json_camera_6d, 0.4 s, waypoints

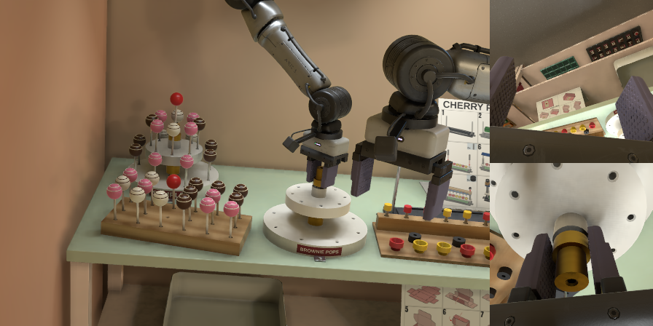R 171 35 1655, -8 93 35, -71 -30 64, 31. L 201 44 973, -8 94 34, -80 -27 54, 94. Base. Camera 724, 8 -94 -34
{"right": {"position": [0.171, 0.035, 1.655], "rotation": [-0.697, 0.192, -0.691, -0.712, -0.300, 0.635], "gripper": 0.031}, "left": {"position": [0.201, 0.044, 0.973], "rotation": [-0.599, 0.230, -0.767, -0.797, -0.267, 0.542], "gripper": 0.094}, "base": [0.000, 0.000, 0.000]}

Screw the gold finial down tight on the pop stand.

{"right": {"position": [0.172, 0.035, 1.654], "rotation": [-0.893, 0.086, -0.442, -0.443, -0.342, 0.829], "gripper": 0.021}, "left": {"position": [0.201, 0.044, 0.973], "rotation": [-0.599, 0.230, -0.767, -0.797, -0.267, 0.542], "gripper": 0.094}, "base": [0.000, 0.000, 0.000]}
